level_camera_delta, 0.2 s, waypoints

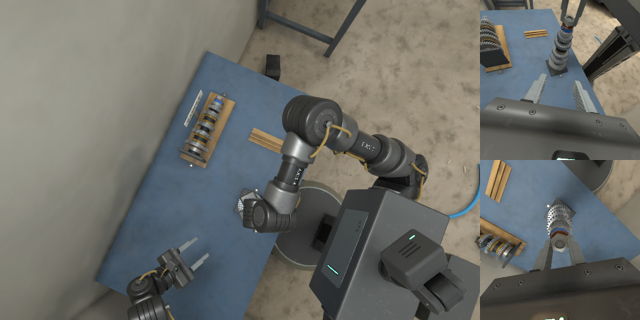R 43 949 -55, 0 100 0, 43 0 -90, 29. L -131 936 -181, 62 64 45, 59 0 -81, 52. Camera 1231, 0 99 11, 100 0 0

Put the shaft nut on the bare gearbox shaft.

R500500501500500500512 L500500500
